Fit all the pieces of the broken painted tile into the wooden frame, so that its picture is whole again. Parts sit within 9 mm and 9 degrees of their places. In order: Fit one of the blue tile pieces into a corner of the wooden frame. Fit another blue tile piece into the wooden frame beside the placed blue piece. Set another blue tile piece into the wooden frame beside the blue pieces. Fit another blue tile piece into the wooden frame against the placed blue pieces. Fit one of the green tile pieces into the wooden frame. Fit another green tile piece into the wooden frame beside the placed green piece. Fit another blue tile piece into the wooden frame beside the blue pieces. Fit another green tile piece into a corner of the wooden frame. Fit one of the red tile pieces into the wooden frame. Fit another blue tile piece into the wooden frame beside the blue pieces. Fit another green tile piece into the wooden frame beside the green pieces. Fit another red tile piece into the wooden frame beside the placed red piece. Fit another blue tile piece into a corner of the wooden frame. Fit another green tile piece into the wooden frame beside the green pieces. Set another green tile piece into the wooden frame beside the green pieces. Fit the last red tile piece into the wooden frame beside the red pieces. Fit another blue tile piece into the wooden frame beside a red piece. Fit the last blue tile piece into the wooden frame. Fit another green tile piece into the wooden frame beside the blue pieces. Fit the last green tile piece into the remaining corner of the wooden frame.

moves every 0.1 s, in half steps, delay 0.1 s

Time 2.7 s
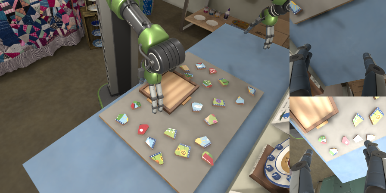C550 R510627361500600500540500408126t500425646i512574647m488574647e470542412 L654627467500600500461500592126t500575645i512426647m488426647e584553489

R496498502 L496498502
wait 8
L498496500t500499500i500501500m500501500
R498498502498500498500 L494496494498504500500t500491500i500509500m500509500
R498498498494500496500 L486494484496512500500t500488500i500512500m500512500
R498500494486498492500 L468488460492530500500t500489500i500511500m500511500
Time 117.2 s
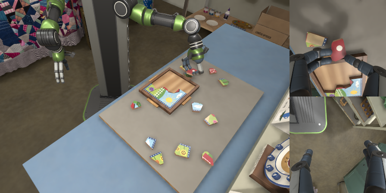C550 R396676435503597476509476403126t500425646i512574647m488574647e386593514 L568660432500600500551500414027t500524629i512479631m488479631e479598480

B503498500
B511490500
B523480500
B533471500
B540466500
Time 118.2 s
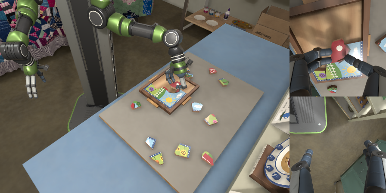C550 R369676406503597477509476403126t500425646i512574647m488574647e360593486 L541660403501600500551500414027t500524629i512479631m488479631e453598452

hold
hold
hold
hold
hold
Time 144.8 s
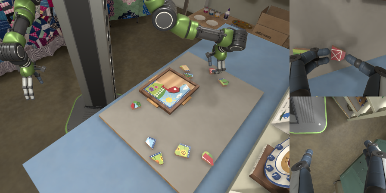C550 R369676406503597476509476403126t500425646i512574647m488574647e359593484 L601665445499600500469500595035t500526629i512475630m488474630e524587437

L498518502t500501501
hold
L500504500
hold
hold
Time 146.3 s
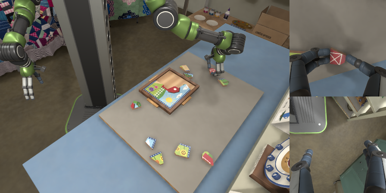C550 R369676406503597476509476403126t500425646i512574647m488574647e359593484 L601668445500600500469500595035t500527629i512475630m488475630e524587437

L498496500t500496500i500505500
Lt500496500i500499500
Lt500500501i500501500m500500501
Lt500497499i500504499m500503499
Lt500493496i500507497m500507497
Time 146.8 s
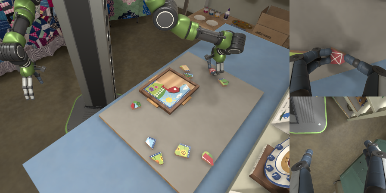C550 R369676406503597476509476403126t500425646i512574647m488574647e359593484 L601667445500600500469500595028t500523629i512478631m488478631e524587437

Lt500490494i500509496m500509496
L498498500
L498494500
L498488500t500489495
L498478500
L496466500500498498500
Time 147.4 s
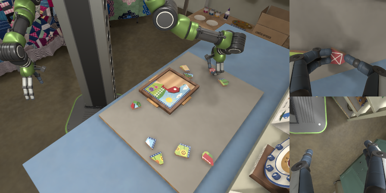C550 R369676406503597476509476403126t500425646i512574647m488574647e359593484 L601667444500600500469500595028t500523629i512478631m488478631e524587437

L490456498500492494500
L472454488498474480500
L452458475494452466500
L424468461485426452500
L403476451473408444500
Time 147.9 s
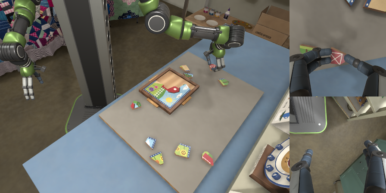C550 R369676406503597476509476403126t500425646i512574647m488574647e359593484 L597658442511599499456505590028t500523629i512478631m488478631e514593437

L389484445463398454500
L387488441452394471500
L389494439446396491500
L391500439444400503500
L391502439444402513500
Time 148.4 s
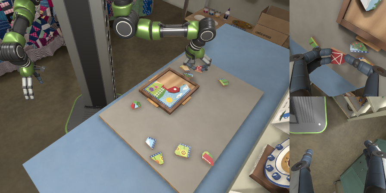C550 R369676406503597476509476403126t500425646i512574647m488574647e359593484 L575654430543590495414542528028t500523629i512478631m488478631e481601441

L391504439448404521500
L393508439458404538500
L397514439469408552500
L413520445487418560500
L429524453501432558500
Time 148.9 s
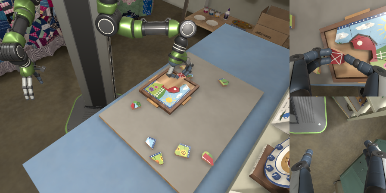C550 R369676406503597476509476403126t500425646i512574647m488574647e359593484 L550656416529595492417521448028t500523629i512478631m488478631e464601444

L452522467508454544500
L472516482506472528500
L488508492
hold
L498500500500500502500
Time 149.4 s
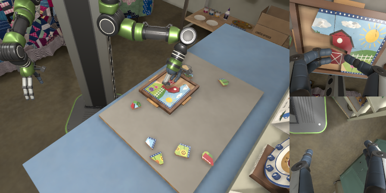C550 R369676406503597476509476403126t500425646i512574647m488574647e359593484 L539660409500600500437500422028t500523629i512478631m488478631e466601444

hold
hold
hold
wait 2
L502500500
hold
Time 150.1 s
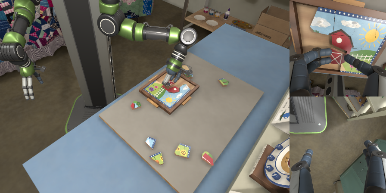C550 R369676406503597476509476403126t500425646i512574647m488574647e359593484 L539660409500600500437500422028t500523629i512478631m488478631e467601444

hold
hold
L500502504
L500506504
L500510504
L500514502
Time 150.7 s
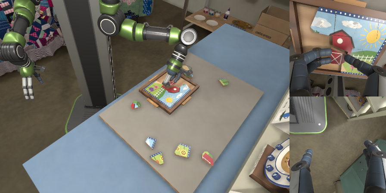C550 R369676406503597476509476403126t500425646i512574647m488574647e359593484 L539661410500600500437500422028t500523629i512478631m488478631e467601444

L500514502
L500512500
L498508500
L498506498
L496504496
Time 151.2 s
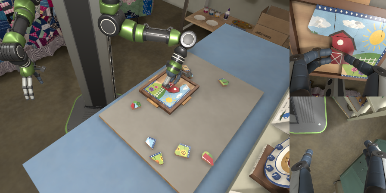C550 R369676406503597476509476403126t500425646i512574647m488574647e359593484 L539664410500600500437500422028t500523629i512478631m488478631e467601444

L496502494i500508497m500510495
L494502494
L494502494
hold
hold
